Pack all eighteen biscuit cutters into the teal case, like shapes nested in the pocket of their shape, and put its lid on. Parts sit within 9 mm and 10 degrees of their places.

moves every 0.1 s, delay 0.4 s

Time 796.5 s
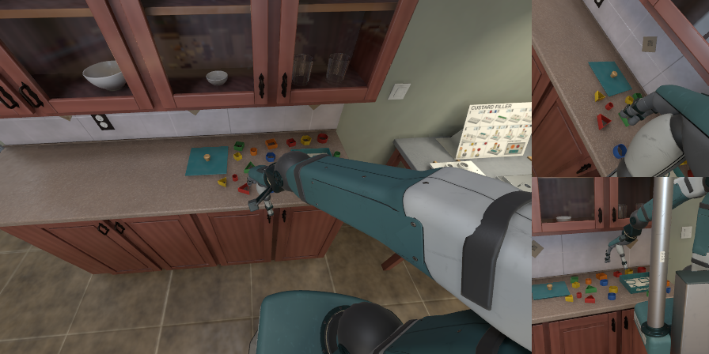C550 R496628342500600500452500588096t515488623i521606624m504606625e551535250 E506550

hold
Rm500498500
Ri498500500m500481499
Ri496500500m500456485
Ri495500500m501446462
Rm502460457
Ri498500500m502484470
Rm501496488
Rm500499494
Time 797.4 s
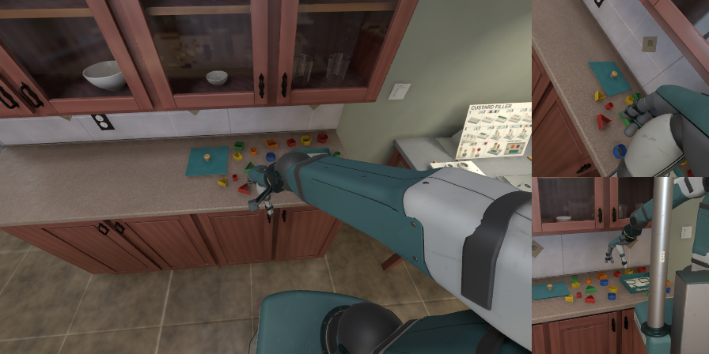C550 R496628342500600500452500588085t515488623i518605624m504571616e551535250 E506550

Rt500501500i500499500m500500495
R501502505500502501500t500512501i500489501
R502505514500504501500t500513501i500487501
R503509524499507502500t500514501i500485501
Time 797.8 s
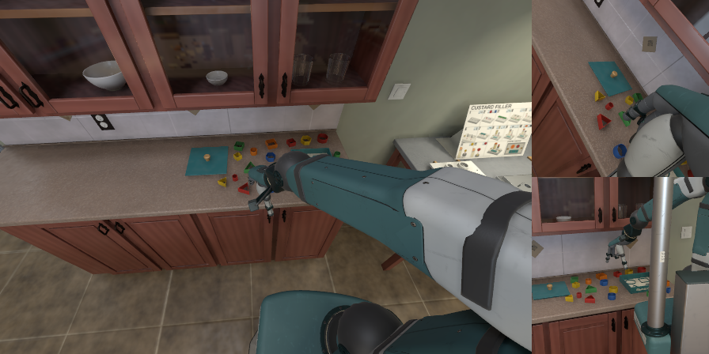C550 R496628342500600500452500588072t515488623i516605624m506544579e551535250 E506550

R505513533499510503500t500513500i500486500
R509517538499512504500t500513500i500487500
R512521540499513504500t500513500i500488500
R515524540500513505500t500511500i500493500
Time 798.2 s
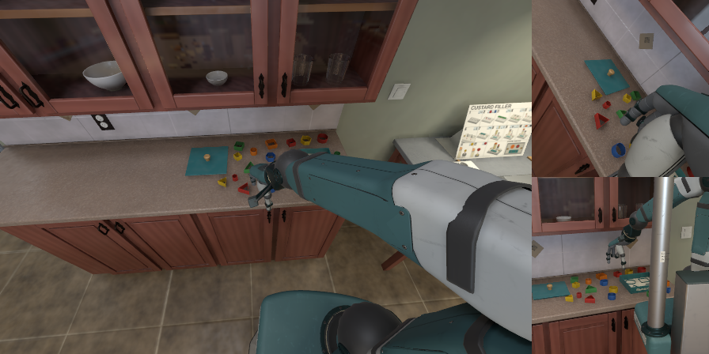C550 R496629346498600499456500590054t515500624i516593625m506544574e550535252 E506550

R518526540500513505500t500509500i500495500
R520527538500513504500t500502500i500496500
R521528536500513504500t500502500
R522530534501512504500t500503499i500496499
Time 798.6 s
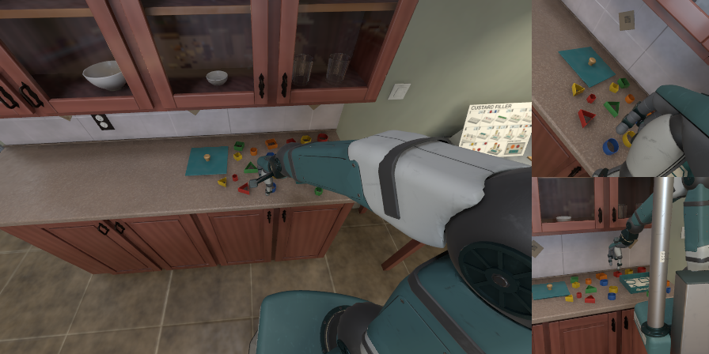C550 R499637361492600498473500596030t515515625i516576625m506544574e543534267 E506550

R524531532501512504500t501510498i501490498m500500497
R524531529500511504500t500503500i500497500m500499500
R522529525500510503500t500498501i499503501m500500501
R519524519501508502500m500500502
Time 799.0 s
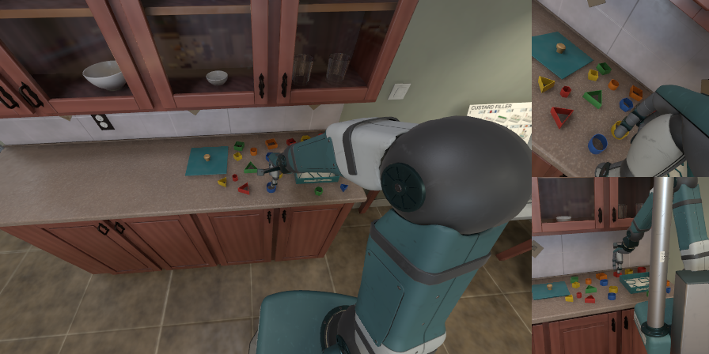C550 R506649377486599499491500600022t515521624i516572625m506544574e539538284 E506550

R515517514501506502500
R510510508501504501500
R505504504
hold
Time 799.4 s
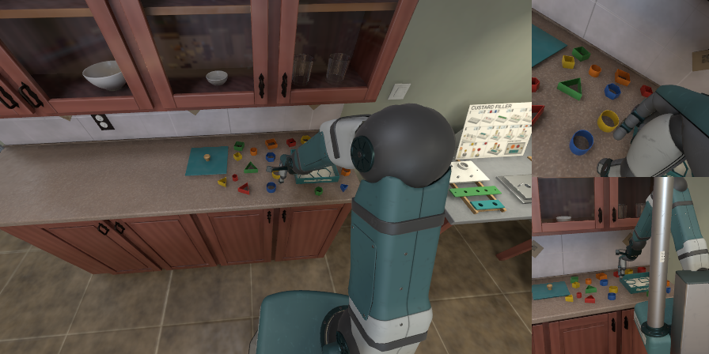C550 R515662388481598501507501600018t515524624i516570625m506543574e538545299 E506550

hold
hold
hold
hold
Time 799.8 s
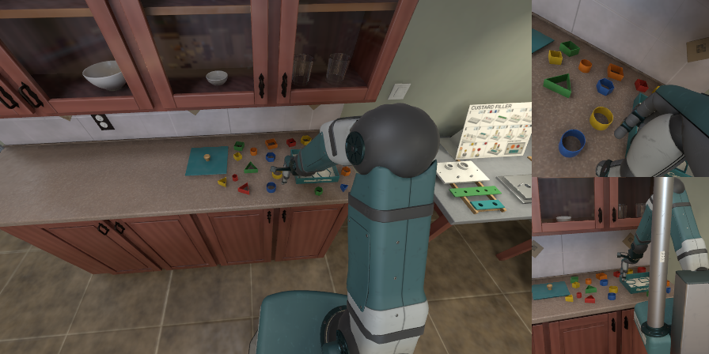C550 R518665392479598502511500599020t515522625i515571625m506544574e538548305 E506550

hold
hold
Re500503497
Re501504494
Re501507492
Re502509490
Re502509490
Re502509490
Re502509490
Re502509490
Re502509490
Re502509490
Re502509490
Re502509490
Re502509490
Re502509490
Re502509490
R500499500e501505494
Re502509490
Re501506493
R500499500e501503496
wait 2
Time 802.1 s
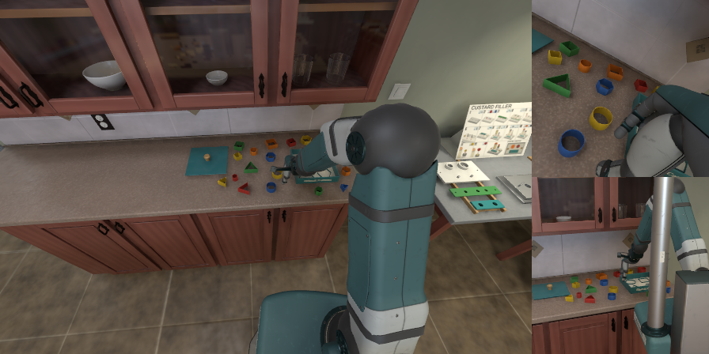C550 R518664392479598503511500599020t515522625i515571625m506544574e539547304 E506550

R500499500
hold
hold
hold
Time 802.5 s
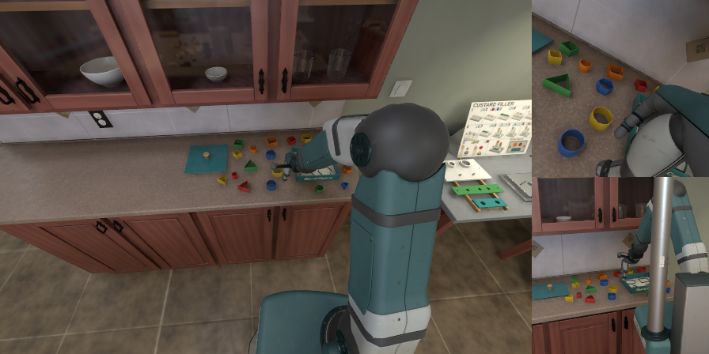C550 R518662392479598503511500599020t515522625i515571625m506544574e539546302 E506550

Re501504495
Re501507492
Re502510490
R500499500e501505494
Re502513486
Re502512487
Re502509490
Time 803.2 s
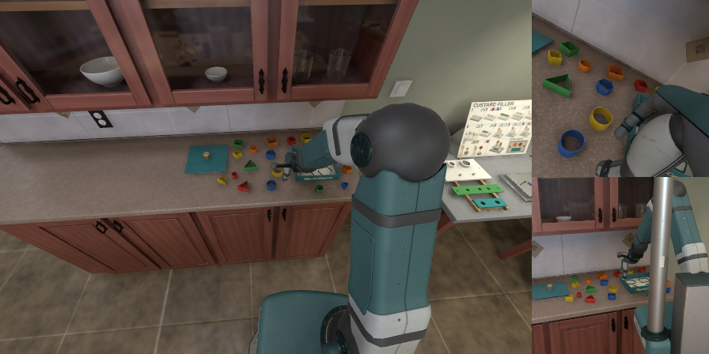C550 R518661392479598503511500599020t515522625i515571625m506544574e539546302 E506550

Re501510491
Re502510490
Re502510490
Re502510490
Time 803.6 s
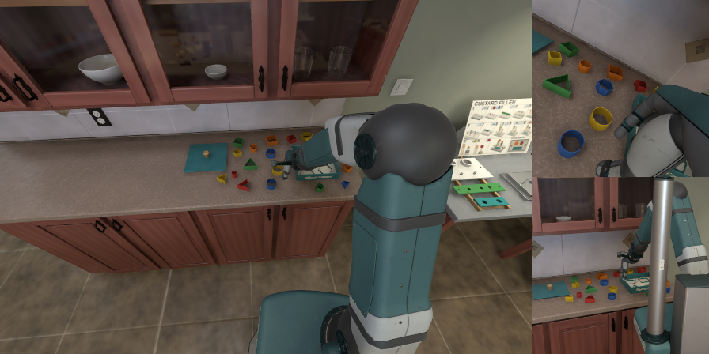C550 R518659392479598503511500599020t515522625i515571625m506544574e539545301 E506550

Re502510490
Re502510490
Re502510490
Re502510490
Re502510490
Re502510490
Re502510490
Re502510490
Re502510490
Re502510490
Re502510490
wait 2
R493493501500497498500
R486486502500493497500
R478478503500489495500
R472472504500486493500
R468469504500484493500
R467468504500484493500
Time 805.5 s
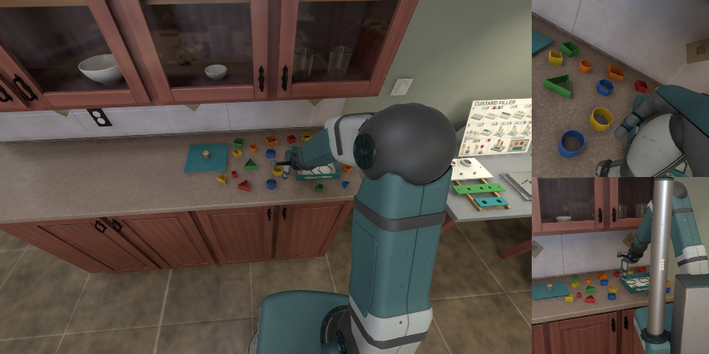C550 R517658392480598502509500600020t515522625i515571625m506544574e539545300 E506550

R467468504501484493500
R467468503502484493500
R466469503502484493500
R466469503502484493500
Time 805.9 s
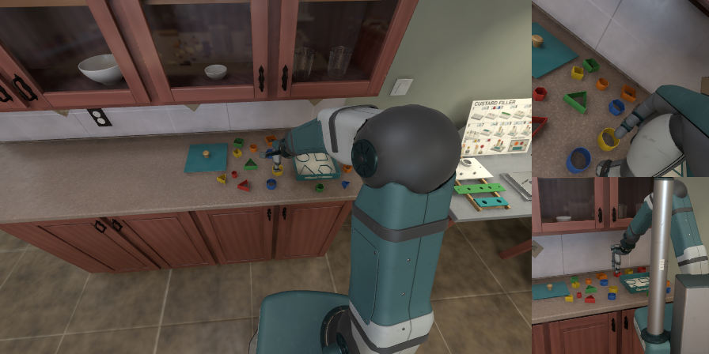C550 R507647393489599499490500599020t515522625i515571625m506544574e537543297 E506550

R466469503503484494500
R467468502504485494500
R468469502504485494500
R470472502503486495500
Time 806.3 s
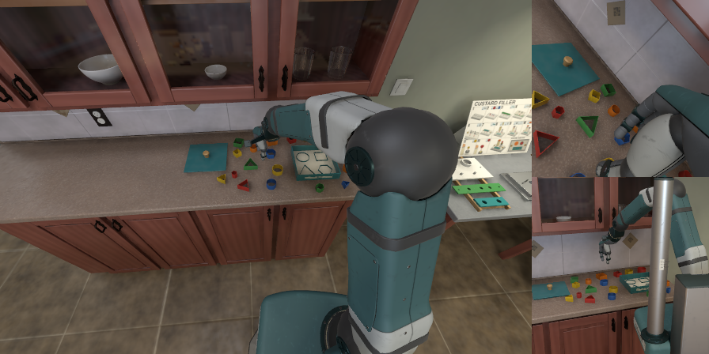C550 R495635395499600500469500595020t515522625i515571625m506544574e533543294 E506550

R475478502503489496500
R483484501502492497500
R491491500
hold
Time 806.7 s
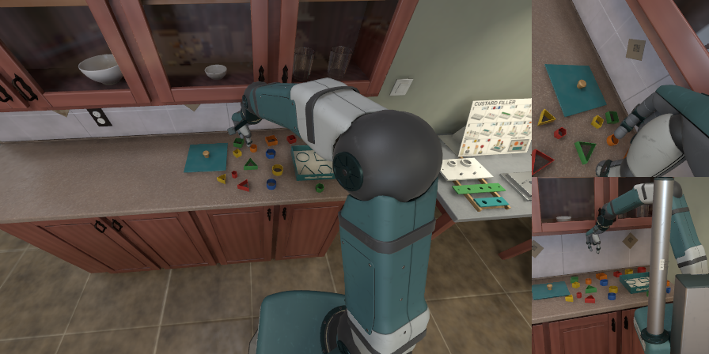C550 R481620397509599506446500584020t515522625i515571625m506544574e530543294 E506550

hold
hold
R500501499
R500504500e500504499
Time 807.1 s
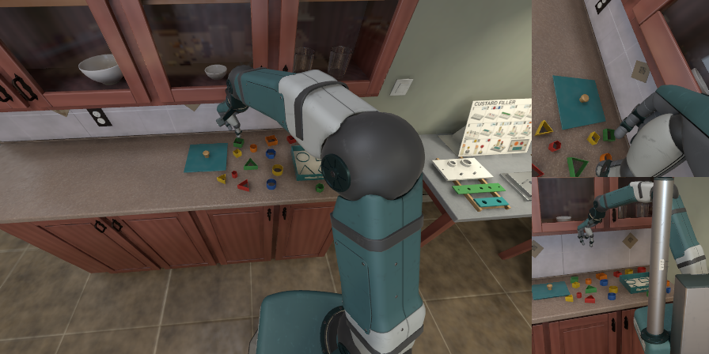C550 R473613398513599510436501577020t515522625i515571625m506544574e528544295 E506550

R500509500e500509499
R500513500e500514499
R500517500e500518499
R500522500e500521500
R500526500e500522500
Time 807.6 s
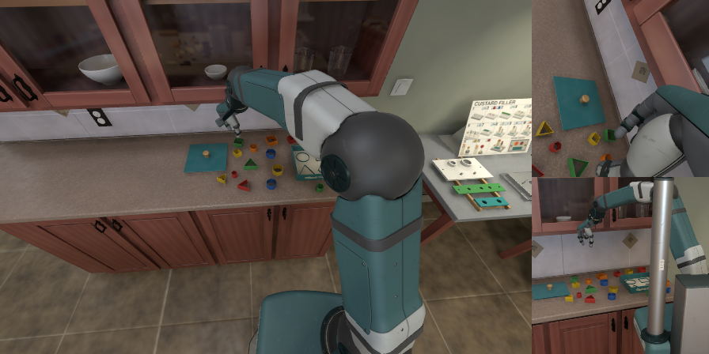C550 R473613398513599510436500577020t515522625i515571625m506544574e527544295 E506550

R500526500e500522500
R500522500e500521500
R500520500e500520500
R500519500e500520499
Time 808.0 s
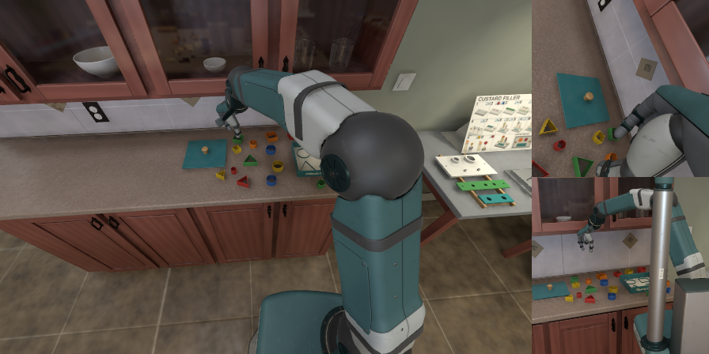C550 R473613398513599510436500577020t515522625i515571625m506544574e527544295 E506550

R501520500e500521499
R501521500e500521499
R500522500e500521500
R500521500e500521500
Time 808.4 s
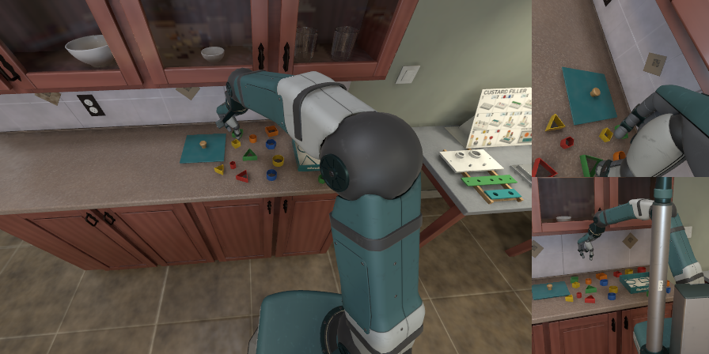C550 R473614398513599510436500577020t515522625i515571625m506544574e527544295 E506550

R500521500e500521500
R500520500e500520499
R500519500e500520499
R500521500e500520499
